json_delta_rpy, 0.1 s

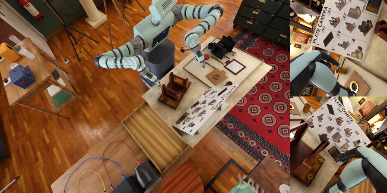R 458 -342 254, 0 0 -100, 98 17 0, 81, tips 13 -10 103, 18 89 104, 3 90 105. L 564 5 222, 8 27 -96, -96 27 0, 46, tips 13 1 105, 13 -78 106, 6 -37 63. Base. Camera 867 -563 1037, -43 12 -89, 63 75 -20

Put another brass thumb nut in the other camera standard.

{"left": {"position": {"x": -1.9, "y": 24.0, "z": -0.2}, "rotation": {"roll": -0.9, "pitch": 0.4, "yaw": 1.0}, "grip": 0.41, "thumb": {"thumb_x": 0.0, "thumb_y": -3.6, "thumb_z": 0.0}, "index": {"index_x": 0.0, "index_y": 2.8, "index_z": 0.1}}}
